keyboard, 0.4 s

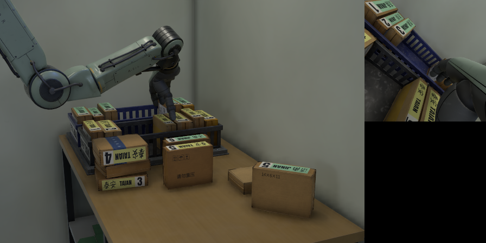R -57 386 1475, 18 98 7, -29 -1 96, 115, tips 20 -32 137, 27 143 137, 5 144 138, -16 144 134. Base. Camera 521, 0 27 96, 100 1 0

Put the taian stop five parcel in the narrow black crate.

> d19 r8 s75 e26
